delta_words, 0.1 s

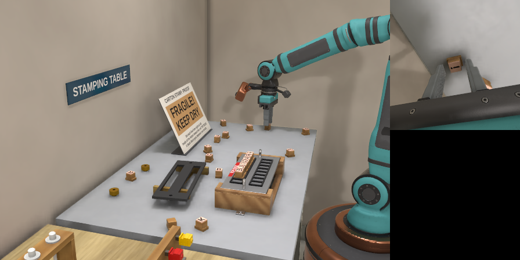R 310 492 1721, 0 100 -1, -47 -1 -88, 37. Camera 527, 0 29 96, 100 1 0

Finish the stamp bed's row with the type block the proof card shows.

R down 13
